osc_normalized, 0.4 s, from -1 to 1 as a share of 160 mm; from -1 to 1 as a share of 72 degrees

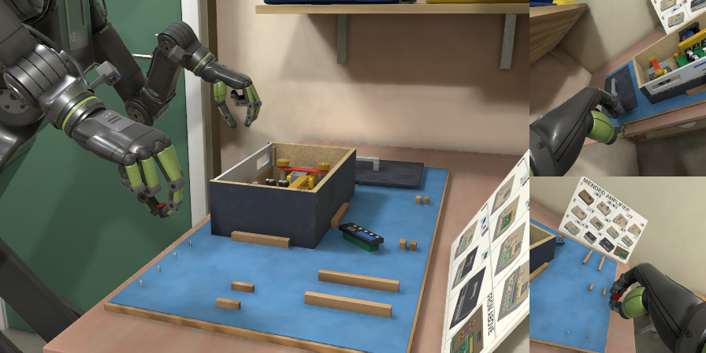R 303 -506 140, 28 1 -96, 83 -51 24, 9, tips 15 33 125, 24 57 126, 7 59 126, -10 42 59, -22 41 53. L 420 40 136, 17 -3 -98, -97 17 -18, 18, tips 15 -31 124, 24 -63 126, 6 -63 125, -10 -40 66, -22 -39 59. Base. Camera 384 -1222 390, 7 95 -29, 100 -7 -1

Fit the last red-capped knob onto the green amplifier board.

[0.225, 0.255, 0.058, -0.130, -0.175, 0.047, 1.00, 0.000, 0.000, 0.000, 0.000, 0.000, 0.000, 0.000, 0.000, 0.000, 0.000, 0.000, 0.000, 0.000, 0.000, 0.000, 0.000, 0.000, 0.000, 0.000, 0.000, 0.000, 0.63, 0.000, 0.000, 0.000, 0.000, 0.000, 0.000, 0.000, 0.000, 0.000, 0.000, 0.000, 0.000, 0.000, 0.000, 0.000, 0.000, 0.000, 0.000]
